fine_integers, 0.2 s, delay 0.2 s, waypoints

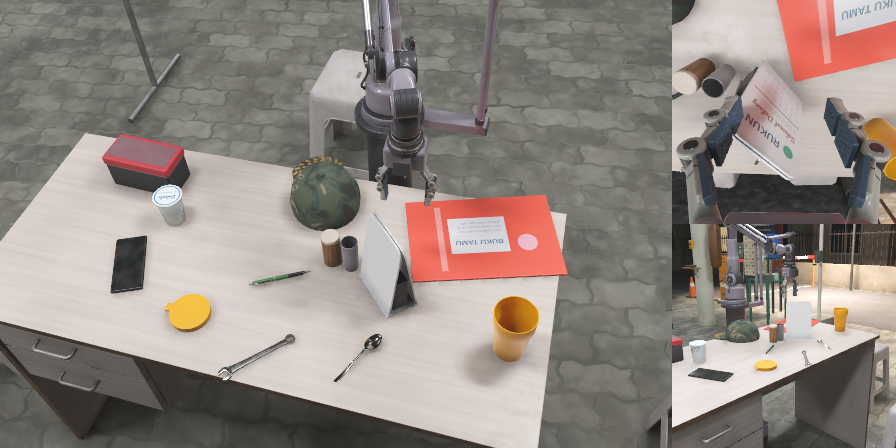R 327 119 220, -1 1 -100, -4 100 1, 76. Camera 1238 332 1228, -61 -25 -76, -29 95 -7
32669,11901,21957,624,-31350,-96,7641

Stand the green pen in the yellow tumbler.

31144,8261,24632,4651,-30850,-839,4330
